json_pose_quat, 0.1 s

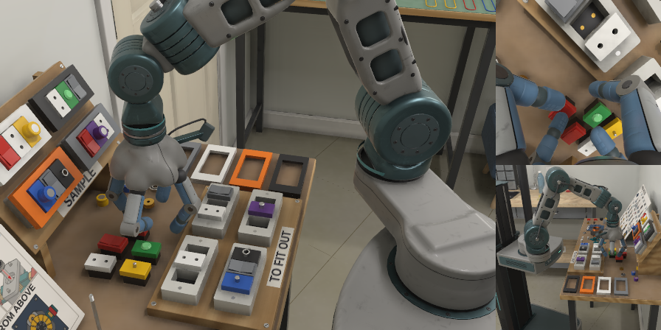R 481 116 896, 1 0 -100, -30 95 0, 48, tips 0 -33 129, 33 0 158, 0 34 127, -35 0 159. Base. Camera 37 584 1453, 41 -70 -58, -86 -51 0
{"arm": {"position": [0.481, 0.116, 0.896], "rotation": [0.004, -0.150, 0.989, 0.000], "gripper": 0.048, "thumb": [0.000, -0.033, 0.129], "index": [0.033, 0.000, 0.158], "middle": [0.000, 0.034, 0.127], "ring": [-0.035, 0.000, 0.159]}, "base": [0.000, 0.000, 0.000]}

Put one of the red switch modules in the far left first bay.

{"arm": {"position": [0.484, 0.117, 0.904], "rotation": [0.001, -0.150, 0.989, 0.000], "index": [0.032, 0.000, 0.158], "middle": [0.000, 0.033, 0.128], "ring": [-0.032, 0.000, 0.158]}}
